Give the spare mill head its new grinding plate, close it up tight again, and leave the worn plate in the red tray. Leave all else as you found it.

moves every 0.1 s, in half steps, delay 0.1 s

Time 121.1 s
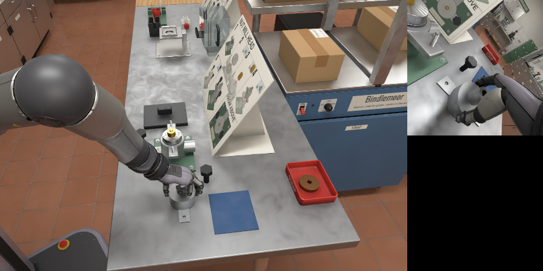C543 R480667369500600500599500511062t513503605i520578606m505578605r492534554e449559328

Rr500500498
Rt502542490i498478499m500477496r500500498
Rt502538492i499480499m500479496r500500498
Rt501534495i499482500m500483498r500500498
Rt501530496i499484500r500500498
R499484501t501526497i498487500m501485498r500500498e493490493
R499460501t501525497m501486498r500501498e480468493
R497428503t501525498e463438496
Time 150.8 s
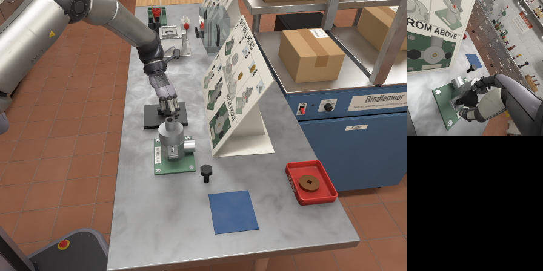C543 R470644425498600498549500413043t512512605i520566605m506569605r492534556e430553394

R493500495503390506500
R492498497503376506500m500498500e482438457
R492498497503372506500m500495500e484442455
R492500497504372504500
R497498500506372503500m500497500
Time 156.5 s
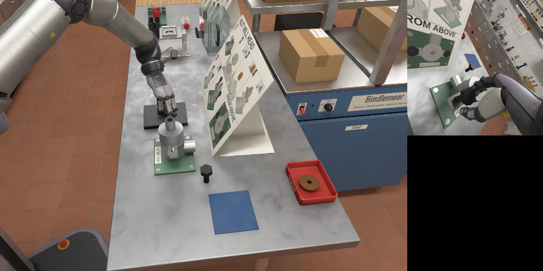C543 R468644424498600496546498411037t513514604i520565605m506561605r492534555e431554394

R502488493504502499500t500496500i500503500m500514500
R506460495507504496500m499514500
R512428492507502496500t500497500m499513500
R518408481506496497500i500501500m498510500
R522412471501484499500m499501501
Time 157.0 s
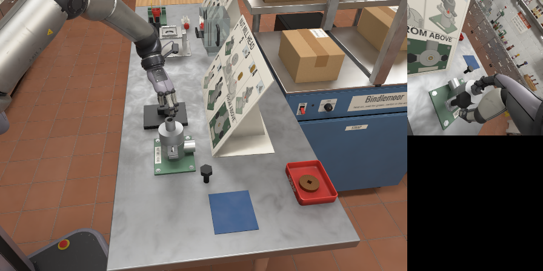C543 R469638424500600499545500411049t513510604i520568605m505575604r492534555e431550392

R528440463500472500500m500494501
R530472456500460500500m500493500e496458452
R532496452500454500500m500495500
R533506450500450500500
R532510449500450500500
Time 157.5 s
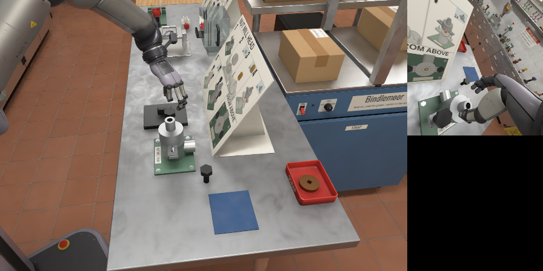C543 R476629416500600500564500423046t512510604i520568605m505570605r492534555e430541382

R532512449500450500500
R530512450500450500500
R530512450500450500500
R530512450500450500500
R530514450500450500500
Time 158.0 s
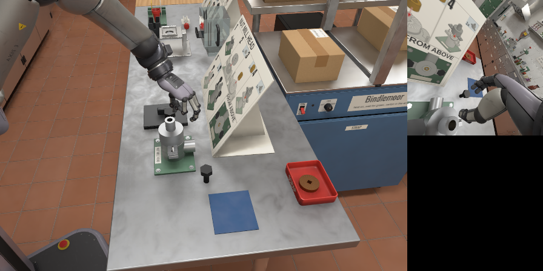C543 R482632406500600500586500450046t512510604i520568605m505569605r492534555e432537371

R532514452500450500500
R532514452500452500500e508492452
R532512452500452500500
R530514450500450500500
R529518452500450500500
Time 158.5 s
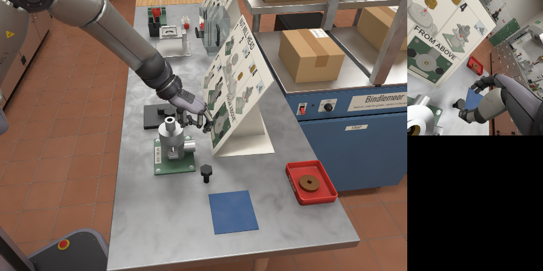C543 R489634396499600500598501482046t512510604i520568605m505569605r492534555e434535361

R529526452501452499500
R526542454500458500500
R523558460500466500500
R517576471
R511584482
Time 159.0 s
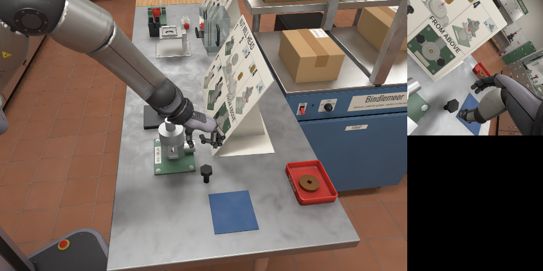C543 R495644386499600500599501513046t512510604i520568605m505569605r492534555e441541348

R506582492
R500566497
R500540500
hold
hold
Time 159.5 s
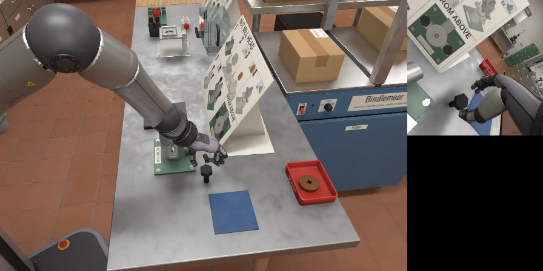C543 R496656385499600500599501514046t512510604i520568605m505569605r492534555e448550346

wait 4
R497498503
hold
hold
hold
R497514500499502499500
R497528500499504499500
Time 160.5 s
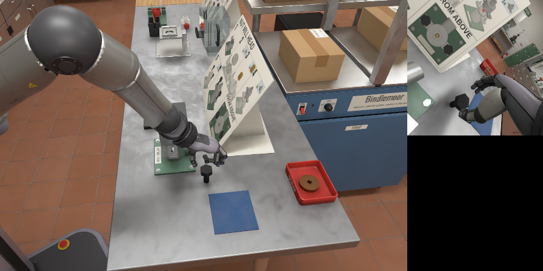C543 R496656385500600500599500514046t512510604i520568605m505569605r492534555e448551346

R497538500
R500536500501504499500
R499526501
hold
R497504500
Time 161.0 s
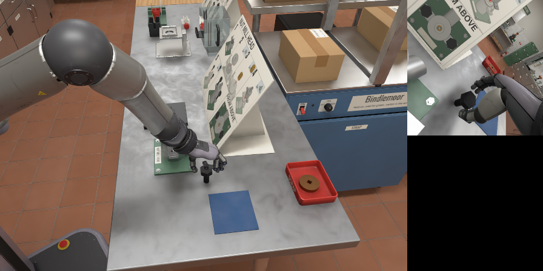C543 R496663385500600500599500512046t512510604i520568605m505569605r492534555e451557346

Rt500504500i500496500m500496500
Rt500512500i500488500m500488500
Rm500488500
Rt500505500i500498500m500498500
Rt502518495i499492498m500493497r500500498
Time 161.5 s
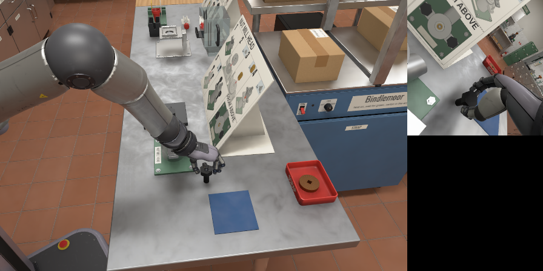C543 R496663385500600500599500512029t512518605i520559605m505560605r492534555e452557346

Rt504533487i498484495m500486494
Rt505539480i497478492m499480491r500500497
Rt504537481
Rt504537481i497476492m499479491r500500498
Rt504535483i498477492m501480492r500500498
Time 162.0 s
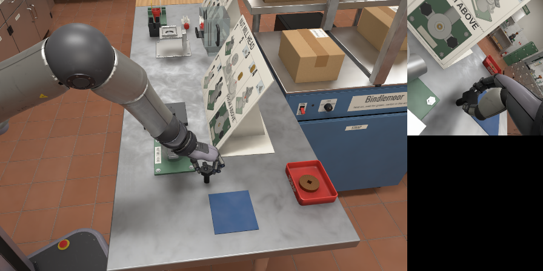C543 R496663385500600500599500512025t513522604i519560605m504559605r492534553e452557346

Rt503531486i499479493m502482493r500500498
Rt502528489i500483495m502486495r500500498
Rt501524491i500486496m500488496r500500498
R499484501t500519494i500489497m499490497r500501498e495490494
R496456501t500517495i499490498m499491497r500501498e483468494
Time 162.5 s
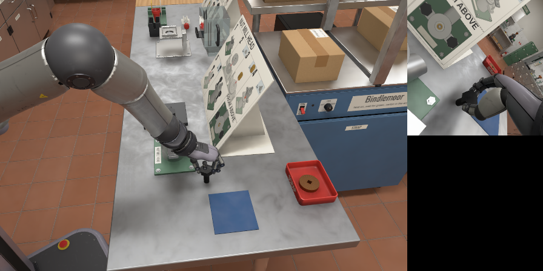C543 R496663385500600500599500512025t513521604i520559605m506559605r492534549e451557346

R490424504t500516496e466440496
R478396509500498500500t501516496m500492497r500501499e446416503
R465390515499488501500i499491498e436410502
R452402522499474501500t502519495r500501499
R441424527499460501500t503521494i499490497m499490497
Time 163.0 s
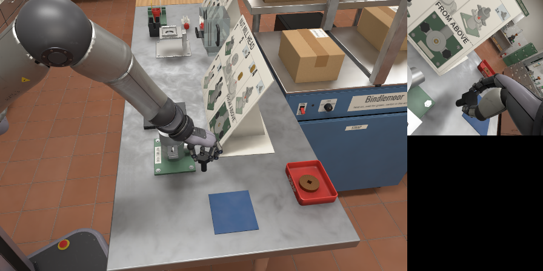C543 R493647386500600500599500515026t511520604i520558605m505559605r492536547e442542345

R432444532500452500500t503523493i499489497
R425458536500450500500
R422468539500450500500
R428482537500456500500
R442502529500468500500
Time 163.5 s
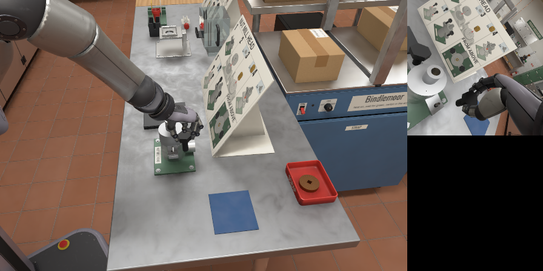C543 R479637393500600500589500546026t512520604i520558605m505559605r492536547e434535341

R462514518500480500500
R480514510
Rt503521493
hold
hold
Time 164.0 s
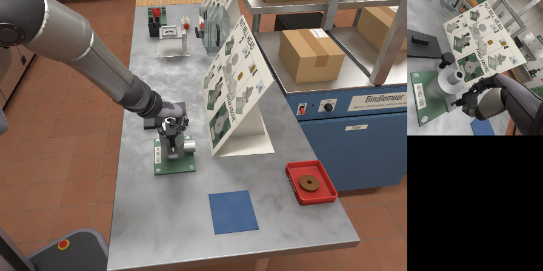C543 R473639396500600500583500556026t512520604i520558605m505559605r492536547e436537339

hold
Rt503524492i498488496m500489496
R499500501
R497502503
R497506503t503525492i499487497
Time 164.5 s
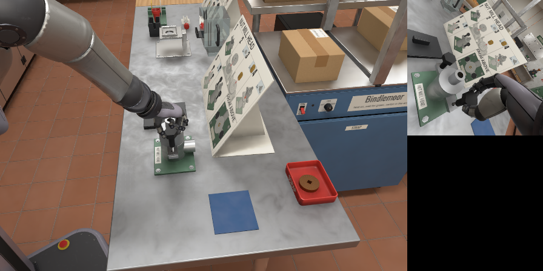C543 R473639396500600500583500556025t512520604i520558605m505558605r492536547e436537339

R497508503
R497512503
R499512501t503523492i498488496
R499514501t503521494i498489497m500490497
R499514501t503520494i499490497m500491497
